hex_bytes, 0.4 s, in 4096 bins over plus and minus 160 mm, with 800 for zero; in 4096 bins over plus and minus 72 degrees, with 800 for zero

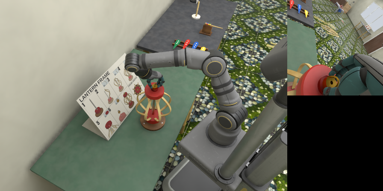R 54 762 700, 1 100 0, 95 -1 32, 21, tips 12 22 104, 20 55 105, 5 56 105. Base. Camera 1066, 0 77 64, 100 0 0

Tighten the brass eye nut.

8047FD8027FF7FC628A917EF77581D80785380C80085680F800800800
